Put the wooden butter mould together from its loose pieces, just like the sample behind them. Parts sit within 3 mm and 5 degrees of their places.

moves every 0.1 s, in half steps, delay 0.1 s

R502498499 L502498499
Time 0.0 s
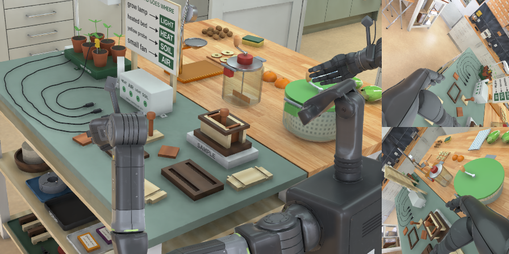C528 R601657643406535499515544588096t515488623i521606624m504606625r487607622l472604602e687689640 L465660554529528591590460484096t515512623i521394624m504394625r487393622l472396602e484705467

B500504495
B502514483
B504528467
B506540453
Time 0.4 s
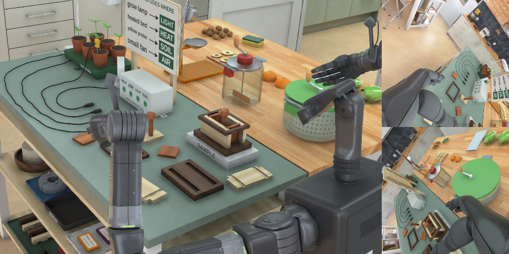C528 R603657641406535502518544588096t515488623i521606624m504606625r487607622l472604602e688689637 L464659557532529590590461481096t515512623i521394624m504394625r487393622l472396602e481705468

B508549442
B509554435
B510557431
B509555434
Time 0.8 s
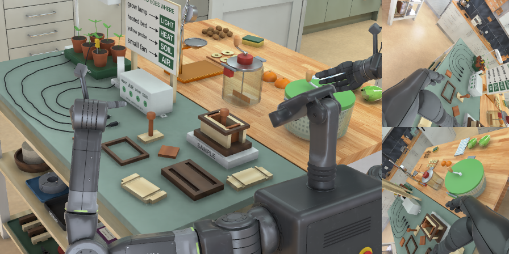C528 R604657629408535519534544583096t515488623i521606624m504606625r487607622l472604602e688689612 L451660572548528583585460465096t515512623i521394624m504394625r487393622l472396602e456705481

B508549441
B507540451
B505529465
B502516481
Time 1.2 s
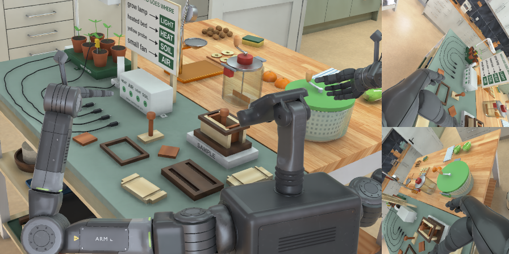C528 R603657619413536535549544576096t515488623i521606624m504606625r487607622l472604602e683689582 L443660589562528573577460450096t515512623i521394624m504394625r487393622l472396602e429705503

hold
hold
hold
hold
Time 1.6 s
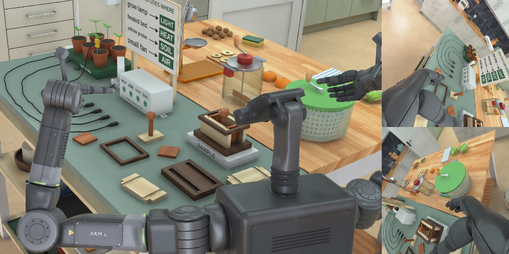C528 R605657618413535536549544575096t515488623i521606624m504606625r487607622l472604602e683689581 L445659590563529572577460449096t515512623i521394624m504394625r487393622l472396602e428705503

hold
hold
hold
hold
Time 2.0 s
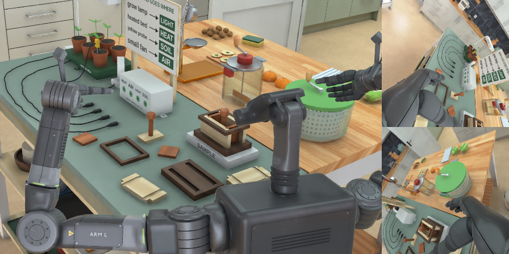C528 R604657618414535536549544575096t515488623i521606624m504606625r487607622l472604602e683689581 L444660590563528573576460450096t515512623i521394624m504394625r487393622l472396602e428705503

hold
Li499500500m500507500r500502500
Li497500500m500533494r500520501l501508504
Li495500500m501555473r501551487l503537506
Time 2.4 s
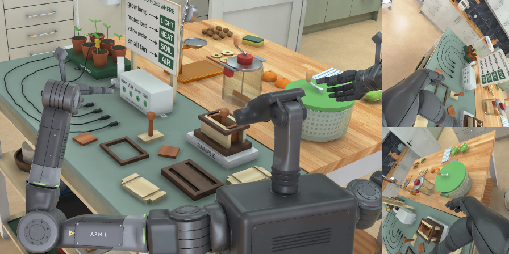C528 R604657618414535536549544575096t515488623i521606624m504606625r487607622l472604602e683689581 L444660590563528573577460449096t515512623i520394624m504408625r487400622l472398603e428705503

Lm502549457r502561457l507561486
Li497500500m501525462r502539448l506551460
Lr502513465l504524457
Lm501502493r501501488l500503473
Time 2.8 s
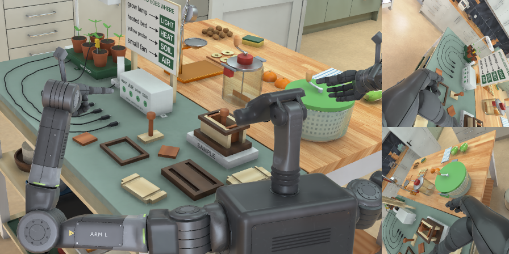C528 R604657618414535536549544575096t515488623i521606624m504606625r487607622l472604602e683689581 L444660590563528573577460449072t515512623i515395624m506456579r490460571l479462571e428705503

Lm501501495l500500492
Lr500499496l500499496
Rr500499500
Ri501500500m501500500r500480501l501492504 Lr500500498l500500498
